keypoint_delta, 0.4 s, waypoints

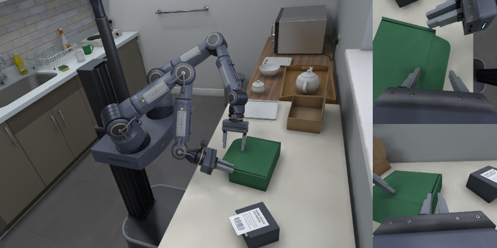R 71 802 840, 89 42 -17, -19 0 -98, 14. L 104 806 981, -19 89 -41, -93 -3 35, 73. Base. Camera 899, -8 55 83, 99 14 0

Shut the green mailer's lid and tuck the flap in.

R533511497497502478490502480 L502513498489496507497503503 B500500500
